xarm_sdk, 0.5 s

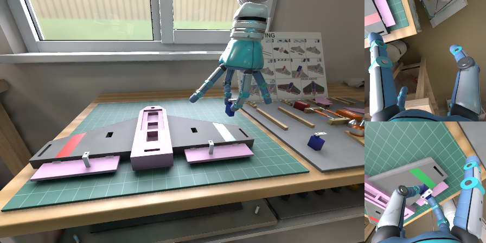R 405 -289 105, 2 7 -100, -95 31 0, 20, tips 0 -16 123, 90 0 113, 0 17 124, -90 0 114. L 401 255 196, 1 1 -100, -97 -23 -1, 122, tips 0 68 123, 93 0 111, 0 -68 123, -96 0 109. Base. Head -26 28. Camera 159 -41 231, 79 -40 -46, -45 -90 0
right.set_servo_cartesian([405.1, -288.7, 105.3, 179.9, 4.4, -108.2])
right.set_gripper_position(133)
right.move_thumb(0.0, -16.2, 123.5)
right.move_index(90.4, 0.0, 113.3)
right.move_middle(0.0, 16.9, 123.5)
right.move_ring(-90.1, 0.0, 113.8)
left.set_servo_cartesian([401.4, 254.8, 196.0, -179.5, 0.3, -76.7])
left.set_gripper_position(822)
left.move_thumb(0.0, 67.8, 123.2)
left.move_index(93.2, 0.0, 111.2)
left.move_middle(0.0, -67.5, 123.3)
left.move_ring(-95.7, 0.0, 108.8)
base.move(0.0, 0.0, 0.0)
head.move(-26.5, 27.6)

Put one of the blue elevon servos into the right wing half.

right.set_servo_cartesian([449.3, -222.1, 79.8, 180.3, 4.8, -107.7])
right.set_gripper_position(32)
right.move_thumb(0.0, -13.0, 122.2)
right.move_index(90.8, 0.0, 112.6)
right.move_middle(0.0, 12.2, 121.7)
right.move_ring(-92.7, 0.0, 111.5)
left.set_servo_cartesian([401.6, 255.1, 195.8, -179.5, 0.2, -76.7])
left.set_gripper_position(819)
left.move_thumb(0.0, 67.7, 123.3)
left.move_index(96.0, 0.0, 108.4)
left.move_middle(0.0, -66.9, 123.4)
left.move_ring(-96.0, 0.0, 108.6)
